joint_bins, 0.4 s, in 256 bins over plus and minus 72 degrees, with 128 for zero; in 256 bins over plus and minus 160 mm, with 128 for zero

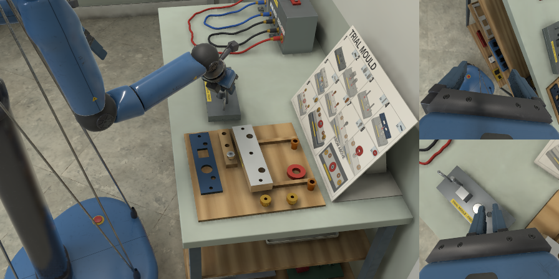R joints -13 2 98 13 -67 158, 545 -57 83, 47 33 -82, 56 -83 0, 18. L joints 6 -61 143 -2 -52 -147, 200 233 124, 49 7 -87, 55 -80 24, 94. Torso joints 805. Base. Camera 34 -1085 968, 29 66 -69, 92 -40 0

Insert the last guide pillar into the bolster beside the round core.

128 129 128 127 124 129 59 128 128 128 128 128 128 255 128 128 128 128
